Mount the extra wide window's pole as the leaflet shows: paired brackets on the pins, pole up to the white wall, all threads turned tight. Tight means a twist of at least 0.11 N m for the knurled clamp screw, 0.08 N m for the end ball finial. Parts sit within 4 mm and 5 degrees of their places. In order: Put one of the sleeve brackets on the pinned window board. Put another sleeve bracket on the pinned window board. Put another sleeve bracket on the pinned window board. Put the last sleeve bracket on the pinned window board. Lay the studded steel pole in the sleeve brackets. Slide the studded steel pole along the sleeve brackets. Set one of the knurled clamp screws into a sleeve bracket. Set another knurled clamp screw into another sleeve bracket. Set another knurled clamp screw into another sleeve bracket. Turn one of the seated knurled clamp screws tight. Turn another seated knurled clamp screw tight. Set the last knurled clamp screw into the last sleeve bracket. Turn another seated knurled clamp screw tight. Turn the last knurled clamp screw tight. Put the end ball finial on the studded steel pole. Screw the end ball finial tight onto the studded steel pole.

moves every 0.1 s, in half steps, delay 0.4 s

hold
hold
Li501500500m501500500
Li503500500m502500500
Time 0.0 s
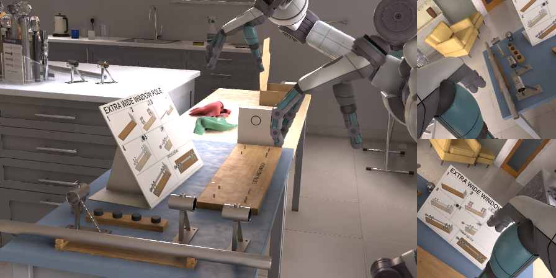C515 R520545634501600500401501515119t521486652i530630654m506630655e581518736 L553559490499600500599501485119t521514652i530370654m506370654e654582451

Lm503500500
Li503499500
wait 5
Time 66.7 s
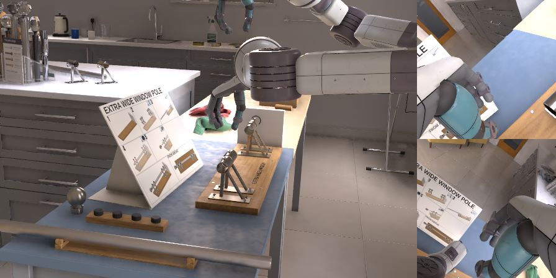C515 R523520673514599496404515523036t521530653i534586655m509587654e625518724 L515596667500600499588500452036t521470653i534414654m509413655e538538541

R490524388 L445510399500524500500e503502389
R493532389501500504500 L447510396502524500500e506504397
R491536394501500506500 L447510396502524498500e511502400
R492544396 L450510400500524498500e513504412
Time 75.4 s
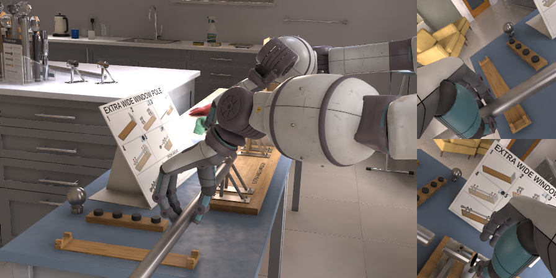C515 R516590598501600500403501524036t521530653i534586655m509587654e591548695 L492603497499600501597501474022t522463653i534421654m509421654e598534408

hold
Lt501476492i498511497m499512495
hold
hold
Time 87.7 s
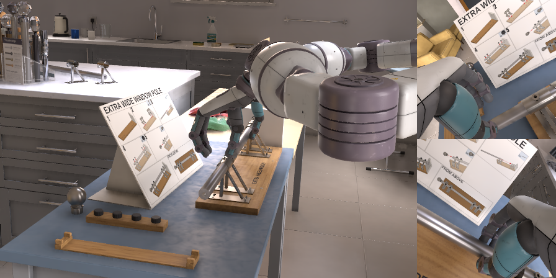C515 R533604669501600500403501524021t521536653i534578654m509578654e651544732 L508588564500600500597500477036t521470653i533414654m509414655e557540444

R502500508
R504500511
R505498513
R505498513
R502500510
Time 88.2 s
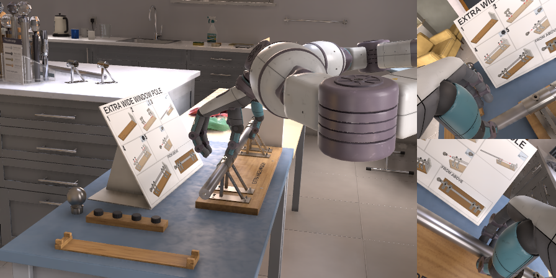C515 R533604669501600500403501524021t521536653i534578654m509578654e651544732 L508588564500600500597500477036t521470653i533414654m509414655e557540444

R501500506
hold
hold
hold
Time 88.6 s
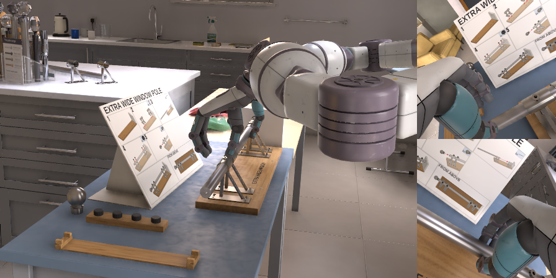C515 R534604671501600500403501524021t521536653i534578654m509578654e653543733 L508588564500600500597500477036t521470653i533414654m509414655e557540444

R502500512
R507500525
R509500533
R508498531t501519494i499490497m500491496
R504500520t500506499i500497499m500497499
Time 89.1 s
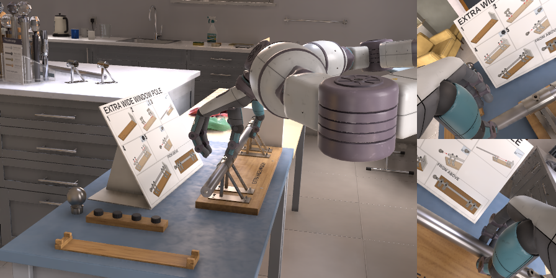C515 R534604672501600500403501524021t521536653i534578654m509578654e653543733 L508588564500600500597500477036t521470653i533414654m509414655e557540444

R502500508t500499500i500501500m500501500
hold
Ri500501500m500501500
Rt500500499i500501500m500501500
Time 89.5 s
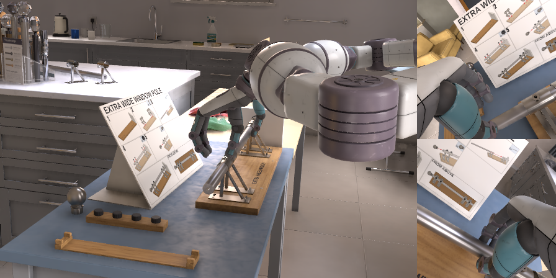C515 R535604678501600500403501524021t521536653i534578655m509578654e657542734 L508588564500600500597500477036t521470653i533414654m509414655e557540444

R500500498t500498500i500503500m500503500
R497500486t500496500i500504500m500505500
R493500473t500496500m500503500
R488500451t500498500i500503500m500502500e462506491
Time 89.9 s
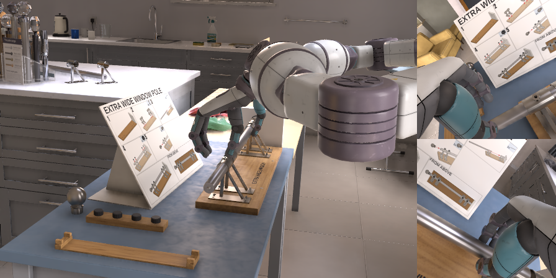C515 R535604679501600500403501524026t521534653i534580655m509580654e658542734 L508588564500600500597500477036t521470653i533414654m509414655e557540444

R483500434m500501500e449510488
R480498416t500501500e435516482
R478500410e426520476
R479500414e428518475
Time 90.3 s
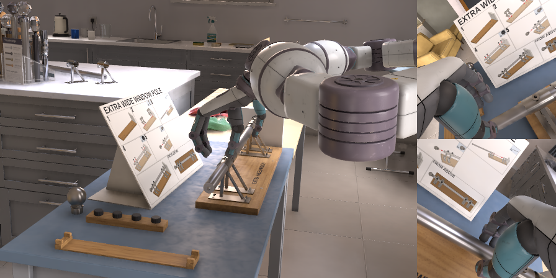C515 R535604675501600500403501524033t521530653i534584655m509584654e656543733 L508588564500600500597500477036t521470653i533414654m509414655e557540444

R481500424e434518474
R485500442e449514479
R490500459t500501500i500498500m500498500e464508485
R496500480t500504500i500494500m500495500
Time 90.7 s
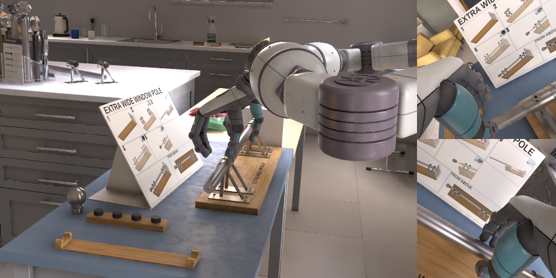C515 R531604658501600500403501524034t521531653i534585655m509585654e644545730 L508588564500600500597500477036t521470653i533414654m509414655e557540445

hold
R500500500t500504500i500494500m500495500 L500500500
Rt500503500i500494500m500495500
Rt500499500i500498500m500499500
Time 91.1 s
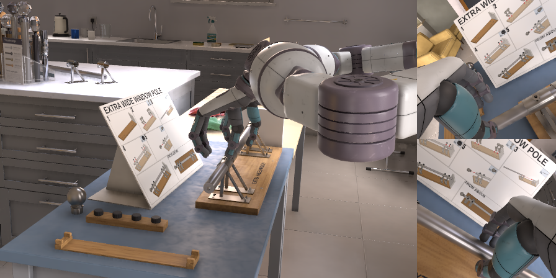C515 R528604647501600500403501524032t521531653i534584655m509584654e633548726 L508588564500600500597500477036t521470653i533414654m509414655e557540445

Rt501508498i499495498m500496498
Rt502519495i498491497m500493496
Rt503526492i498488496m499489495
hold
Ri498487496m499488496
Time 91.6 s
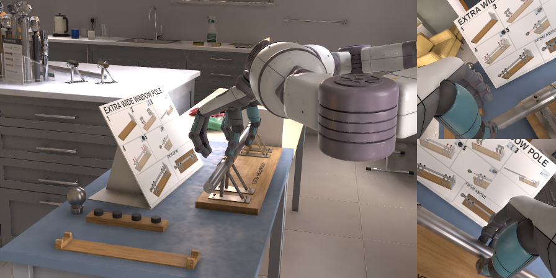C515 R528604647501600500403501524025t521534653i534578655m509579655e632548725 L508588564500600500597500477036t521470653i533414654m509414655e557540444

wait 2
R502500510
R503500518
R505500527
R508500531
R508500531
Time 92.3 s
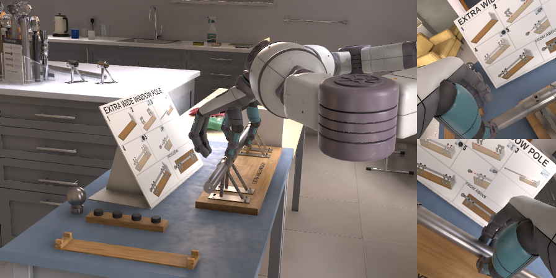C515 R528604647501600500403501524021t521536653i533578655m509578654e632548725 L508588564500600500597500477036t521470653i533414654m509414655e557540444

R505500524
R503500514
hold
hold
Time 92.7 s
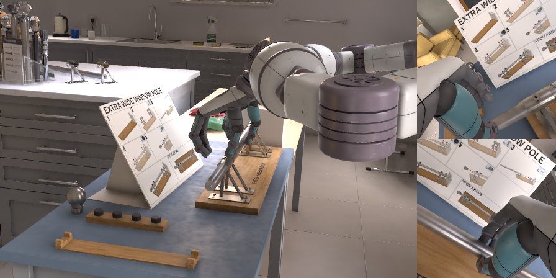C515 R529604652501600500403501524021t521536653i533578655m509578654e636548727 L508588564500600500597500477036t521470653i533414654m509414655e557540444

hold
R501500504
R502500510
R503500514
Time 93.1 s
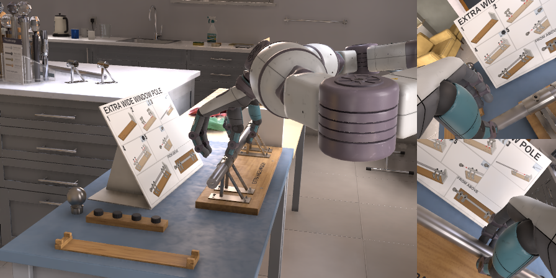C515 R530604655501600500403501523021t521536653i533578655m509578654e639547728 L508588564500600500597500477036t521470653i533414654m509414655e557540444

R503500514
R502500510
hold
hold
hold
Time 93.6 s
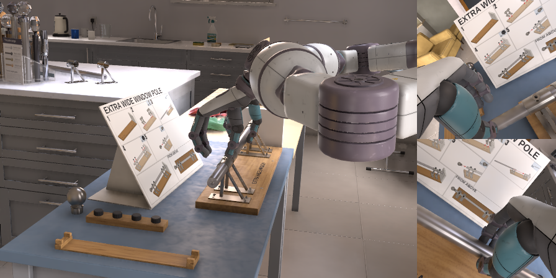C515 R530604656501600500403501523021t521536653i533578655m509578654e640547729 L508588564500600500597500477036t521470653i533414654m509414655e557540444

R502500508
R503500518
R509500533
R511500547e537484513
R516500560e548480515
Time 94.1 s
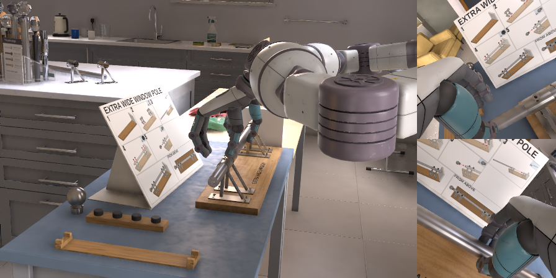C515 R530604658501600500403501523021t521536653i533578655m509578654e641547729 L508588564500600500597500477036t521470653i533414654m509414655e557540444

R516500562e550482515
R516500560e547486513
R512500553e541488510
R510500539
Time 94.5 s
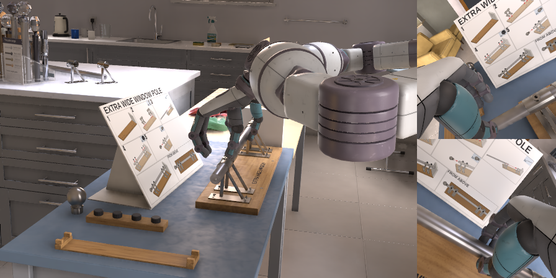C515 R532604663501600500403501523021t521536653i533578655m509578654e646545731 L508588564500600500597500477036t521470653i533414654m509414655e557540444

R507500527
R503500516
R502500510
Rt501524493
